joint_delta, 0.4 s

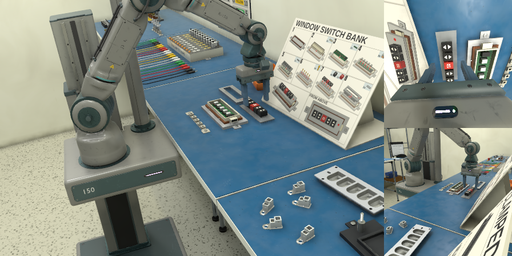R joints -75 29 17 98 -9 55 92, 85 517 51, 0 0 -100, 6 -100 0, 64. Torso joints 401. Base. Camera 1250 28 601, -87 20 -45, 28 95 -12

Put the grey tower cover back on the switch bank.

R500503499507499490501500 B500500500
